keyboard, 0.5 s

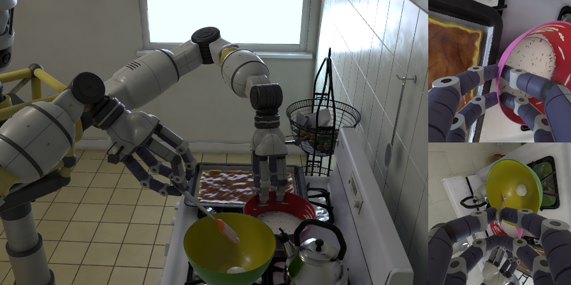R -92 696 1061, 70 71 -11, -65 69 31, 2, tips 30 -14 234, 29 14 233, -29 9 233, -29 -9 233. L 180 933 1315, 5 94 -33, 13 -34 -93, 0, tips 29 10 234, 29 -11 234, -29 -11 233, -29 13 234. Camera 1038, 0 48 88, 100 1 0

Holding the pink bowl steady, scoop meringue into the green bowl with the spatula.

R> x2
